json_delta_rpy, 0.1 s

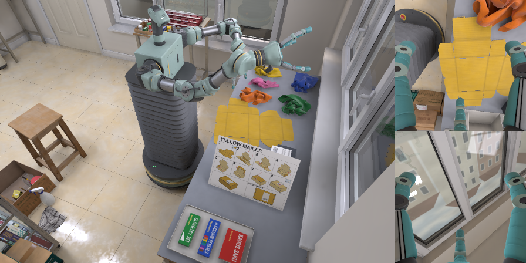R 779 -226 1527, 85 50 15, -45 55 71, 142, tips 0 -82 147, 71 41 147, -71 41 147. L 434 219 981, 0 0 -100, 77 64 0, 142, tips 0 82 147, 71 -41 147, -71 -41 147. Base. Camera 752 -1170 2036, -27 61 -75, 93 37 -3

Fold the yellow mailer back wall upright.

{"right": {"position": {"x": 0.2, "y": 8.8, "z": -8.3}, "rotation": {"roll": -2.1, "pitch": 0.5, "yaw": 1.0}}}
